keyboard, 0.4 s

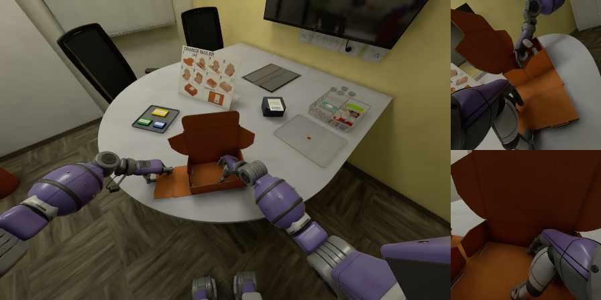R -26 595 341, -50 86 -4, -8 0 100, 49, tips 16 3 124, 14 90 125, 6 43 74, -10 40 66. L -277 603 313, 11 99 6, -89 13 -43, 31, tips 14 -14 108, 16 -77 107, 6 -44 75, -10 -40 66. Base. Head -6 52. Camera 1362, 0 79 62, 100 0 0

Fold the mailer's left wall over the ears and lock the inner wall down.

R> x13 thumb 2 -2 1 index 1 2 1 L> d14 r28 w2 x8 thumb 1 -1 -1
